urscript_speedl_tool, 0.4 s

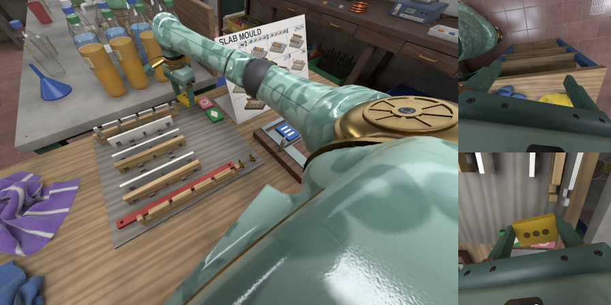R -165 393 536, 1 100 0, -75 1 66, 70. L -475 300 -423, -1 100 1, -98 -1 -22, 110. Base. Head -48 54. Camera 1313, 0 81 59, 100 0 0

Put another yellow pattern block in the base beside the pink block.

speedl(in_tool([0.129, -0.217, -0.088, 0.00, 0.04, 0.13]), a=5) # right
rq_move(121) # right
speedl(in_tool([0.000, 0.000, 0.000, 0.00, 0.00, 0.00]), a=5) # left
rq_move(0) # left
set_base([0.000, 0.000, 0.000])
set_head([0.00, 0.00])
